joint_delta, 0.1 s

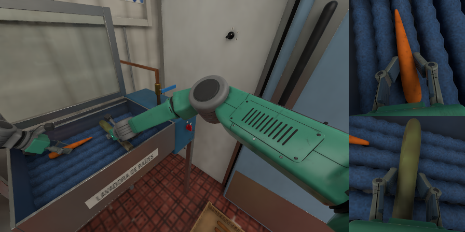R joints 97 -4 51 64 45 26 89, 723 79 819, 72 37 -59, 46 -89 0, 36. L joints 110 26 25 67 8 -38 93, 689 277 817, 28 -55 -79, -89 -45 0, 23. Torso joints 238. Base. Head -21 32. Camera 129 -29 1262, 79 -30 -54, -35 -94 0

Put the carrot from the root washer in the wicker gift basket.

R540519506548506508507490 L537508490535500506511477 B500500500
